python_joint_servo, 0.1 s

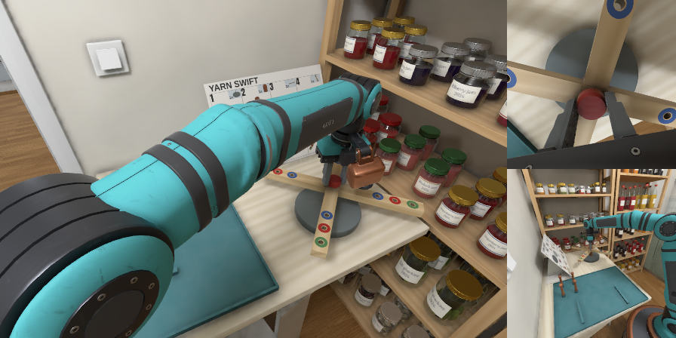R joints -41 15 85 0 80 133, 631 489 125, 0 0 -100, 100 -4 0, 35. Base. Camera 329 -12 596, 14 77 -63, 98 -17 1
arm.servo_j([-0.709, 0.267, 1.476, 0.000, 1.395, 2.315])
arm.gripper.move(0.035)
base.move(0.000, 0.000, 0.000)

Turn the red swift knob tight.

arm.servo_j([-0.709, 0.267, 1.476, 0.000, 1.396, 2.778])
arm.gripper.move(0.022)
